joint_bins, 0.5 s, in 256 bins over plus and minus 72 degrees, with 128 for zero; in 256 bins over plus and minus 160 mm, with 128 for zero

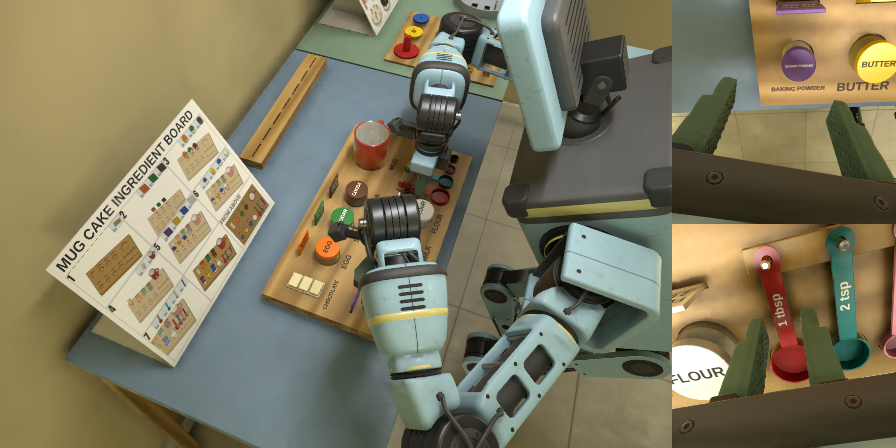R joints 123 16 -82 116 -86 97 -78, 380 -10 56, 0 0 -100, -2 -100 0, 26. L joints 128 72 -67 130 110 -110 45, 367 325 146, 0 0 -100, -28 -96 0, 70. Torso joints 325. Base. Camera 277 747 941, 22 -54 -81, -93 -37 -1

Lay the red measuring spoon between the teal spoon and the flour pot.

148 145 134 129 151 133 117 60 128 128 128 128 128 128 128 161 127 128 128 128
